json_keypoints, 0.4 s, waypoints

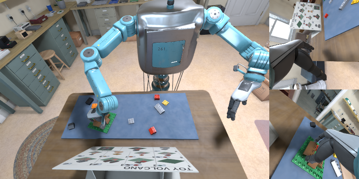R 528 -438 42, 0 0 -100, -33 -95 0, 39, tips 15 11 124, 15 84 125, 7 45 63. L 561 241 156, 28 20 -94, -57 82 0, 96, tips 15 12 123, 21 -106 124, 4 -106 125. Base. Camera 884 -181 685, -68 -6 -73, 1 100 -9
{"right": {"points": [528.0, -437.2, 162.4, 537.3, -409.8, 42.2, 518.2, -465.3, 42.5], "thumb": [15.3, 10.8, 124.4], "index": [15.0, 84.1, 125.2], "middle": [6.6, 44.8, 62.8]}, "left": {"points": [526.8, 217.4, 268.7, 527.5, 288.7, 156.1, 594.0, 193.7, 156.1], "thumb": [15.2, 11.9, 123.1], "index": [21.2, -105.6, 124.3], "middle": [4.1, -106.1, 125.3]}, "base": [0.0, 0.0, 0.000]}

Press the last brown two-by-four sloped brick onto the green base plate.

{"right": {"points": [526.4, -437.2, 159.2, 533.3, -417.1, 39.2, 519.2, -457.9, 39.3], "thumb": [16.2, 24.8, 123.3], "index": [16.0, 70.4, 124.3], "middle": [6.6, 44.9, 62.8]}, "left": {"points": [527.0, 217.4, 269.0, 527.7, 288.7, 156.4, 594.2, 193.7, 156.4]}, "base": [0.1, 0.1, 0.000]}
